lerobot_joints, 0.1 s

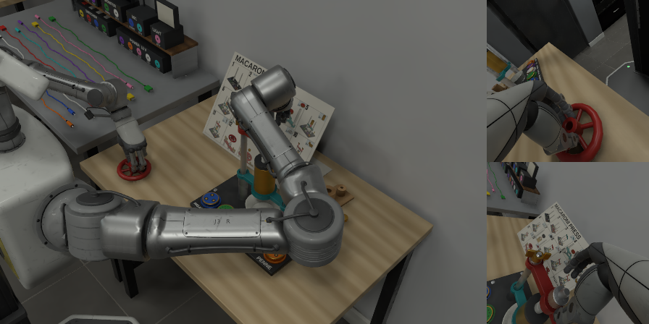R joints 75 68 -57 124 75 -67 41, 620 -165 1065, 1 0 -100, 83 56 1, 64, tips 12 11 134, 26 91 135, 6 91 135, -11 43 71. L joints 33 74 -51 130 94 -53 -44, 435 242 788, 0 0 -100, 8 100 0, 23, tips 15 -31 135, 26 -69 136, 6 -70 135, -11 -47 60. Torso joints 663. Base. Camera -135 -847 1869, 52 53 -67, 73 -68 2
{"right_j1.pos": 74.6, "right_j2.pos": 68.4, "right_j3.pos": -56.7, "right_j4.pos": 123.6, "right_j5.pos": 75.3, "right_j6.pos": -67.2, "right_j7.pos": 41.3, "right_grip.pos": 61, "right_thumb_x.pos": 12.1, "right_thumb_y.pos": 11.4, "right_thumb_z.pos": 134.1, "right_index_x.pos": 25.7, "right_index_y.pos": 90.9, "right_index_z.pos": 135.4, "right_middle_x.pos": 6.3, "right_middle_y.pos": 91.3, "right_middle_z.pos": 135.4, "right_ring_x.pos": -10.8, "right_ring_y.pos": 43.2, "right_ring_z.pos": 71.0, "left_j1.pos": 32.9, "left_j2.pos": 74.3, "left_j3.pos": -51.1, "left_j4.pos": 130.2, "left_j5.pos": 93.8, "left_j6.pos": -53.5, "left_j7.pos": -43.6, "left_grip.pos": 22, "left_thumb_x.pos": 15.3, "left_thumb_y.pos": -31.2, "left_thumb_z.pos": 134.5, "left_index_x.pos": 26.3, "left_index_y.pos": -69.4, "left_index_z.pos": 135.6, "left_middle_x.pos": 6.4, "left_middle_y.pos": -70.5, "left_middle_z.pos": 135.0, "left_ring_x.pos": -11.1, "left_ring_y.pos": -46.5, "left_ring_z.pos": 60.2, "t1.pos": 663.5, "forward.pos": 0.0, "left.pos": 0.0, "turn_left.pos": 0.0}

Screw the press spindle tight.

{"right_j1.pos": 74.7, "right_j2.pos": 69.8, "right_j3.pos": -56.5, "right_j4.pos": 126.7, "right_j5.pos": 75.6, "right_j6.pos": -67.5, "right_j7.pos": 43.3, "right_grip.pos": 62, "right_thumb_x.pos": 12.4, "right_thumb_y.pos": 11.1, "right_thumb_z.pos": 134.1, "right_index_x.pos": 25.7, "right_index_y.pos": 91.5, "right_index_z.pos": 135.5, "right_middle_x.pos": 6.3, "right_middle_y.pos": 91.4, "right_middle_z.pos": 135.5, "right_ring_x.pos": -10.8, "right_ring_y.pos": 43.1, "right_ring_z.pos": 71.1, "left_j1.pos": 33.0, "left_j2.pos": 74.3, "left_j3.pos": -51.0, "left_j4.pos": 130.2, "left_j5.pos": 93.9, "left_j6.pos": -53.6, "left_j7.pos": -43.5, "left_grip.pos": 8, "left_thumb_x.pos": 13.3, "left_thumb_y.pos": -47.6, "left_thumb_z.pos": 130.0, "left_index_x.pos": 24.3, "left_index_y.pos": -59.4, "left_index_z.pos": 132.5, "left_middle_x.pos": 7.4, "left_middle_y.pos": -64.4, "left_middle_z.pos": 133.0, "left_ring_x.pos": -11.1, "left_ring_y.pos": -46.4, "left_ring_z.pos": 60.3, "t1.pos": 661.9, "forward.pos": -0.1, "left.pos": 0.0, "turn_left.pos": 0.0}
